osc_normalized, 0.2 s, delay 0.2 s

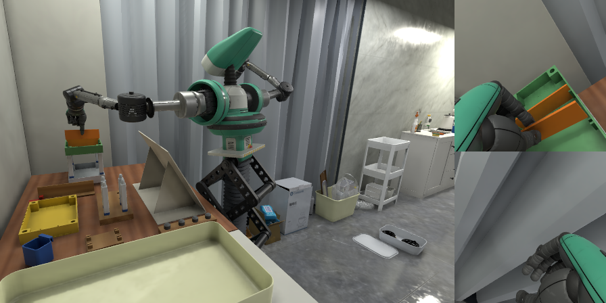R 289 -464 462, 1 0 -100, 91 -40 1, 20, tips 15 29 124, 21 65 126, 4 64 125, -12 65 121, -27 67 109. L 593 427 249, 10 -6 -99, -87 48 -12, 0, tips 15 -41 125, 16 -54 126, 6 -45 63, -10 -42 56, -22 -42 51. Base. Camera -577 1099 479, 47 -85 -25, -87 -50 4

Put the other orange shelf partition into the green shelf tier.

[0.000, 0.000, 0.000, 0.000, 0.000, 0.000, 0.57, 0.000, 0.000, 0.000, 0.000, 0.000, 0.000, 0.000, 0.000, 0.000, 0.000, 0.000, 0.000, 0.000, 0.000, 0.000, 0.007, -0.008, -0.021, 0.103, 0.090, 0.028, 1.00, 0.000, 0.000, 0.000, 0.000, 0.000, 0.000, 0.000, 0.000, 0.000, 0.000, 0.000, 0.000, 0.000, 0.000, 0.000, 0.000, 0.000, 0.000]
